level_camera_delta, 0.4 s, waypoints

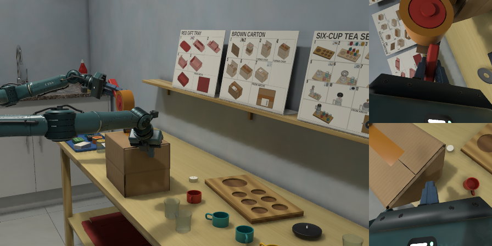R -118 444 1509, 14 76 63, 98 0 -21, 0. L -291 274 1888, 95 31 -6, -25 84 48, 22. Base. Camera 616, 0 21 98, 100 -1 0

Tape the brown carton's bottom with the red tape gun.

R495500506 L488519523495500499478 B500500500
